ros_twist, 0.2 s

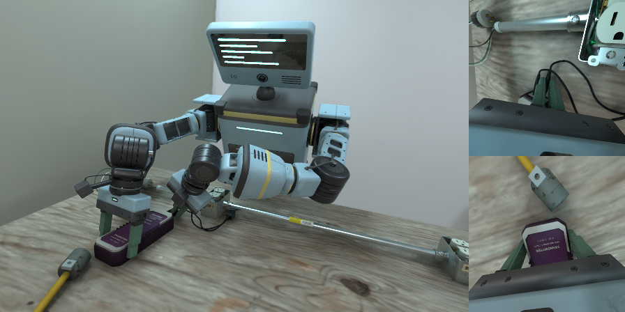R 677 -166 24, 21 -3 -98, -12 -99 0, 78. L 495 -131 25, -22 -50 -84, 10 84 -53, 8. Base. Camera 1044 216 379, -91 -31 -27, -34 94 7

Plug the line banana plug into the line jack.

right_twist: {linear: {x: 0.000, y: 0.000, z: 0.000}, angular: {x: 0.00, y: 0.00, z: 0.00}}
right_gripper: {position: 0.068}
left_twist: {linear: {x: -0.020, y: 0.006, z: 0.006}, angular: {x: 0.00, y: 0.00, z: 0.00}}
left_gripper: {position: 0.000}
cmd_vel: {linear: {x: 0.000, y: 0.000}, angular: {z: 0.00}}
